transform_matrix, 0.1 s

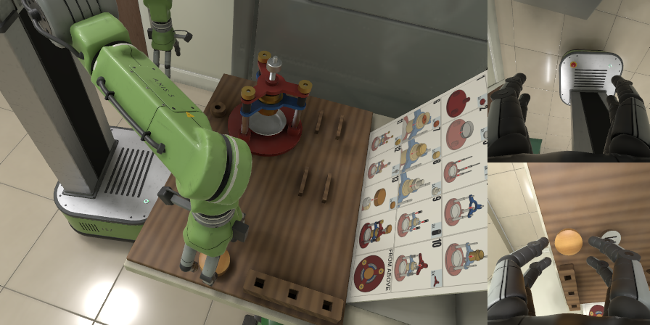R 491 -557 929, 0 0 -100, 31 95 0, 60, tips 18 -38 147, 18 38 147, -18 38 147, -18 -38 146. L 209 160 696, 0 0 -100, 0 -100 0, 126, tips 18 74 147, 18 -74 147, -18 -74 147, -18 74 147. Base. Camera 536 -793 1526, -2 58 -81, 99 12 6
right matrix: -0.950 0.311 0.000 0.491 0.311 0.950 0.002 -0.557 0.000 0.002 -1.000 0.929; gripper: 0.060; thumb: 0.018 -0.038 0.147; index: 0.018 0.038 0.147; middle: -0.018 0.038 0.147; ring: -0.018 -0.038 0.146
left matrix: 1.000 0.000 -0.002 0.209 0.000 -1.000 0.000 0.160 -0.002 0.000 -1.000 0.696; gripper: 0.126; thumb: 0.018 0.074 0.147; index: 0.018 -0.074 0.147; middle: -0.018 -0.074 0.147; ring: -0.018 0.074 0.147
base: 0.000 0.000 0.000

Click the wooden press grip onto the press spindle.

right matrix: -0.950 0.311 0.000 0.491 0.311 0.950 0.002 -0.557 0.001 0.002 -1.000 0.906; index: 0.018 0.039 0.147
left matrix: 1.000 0.000 -0.001 0.209 0.000 -1.000 0.000 0.160 -0.001 0.000 -1.000 0.696
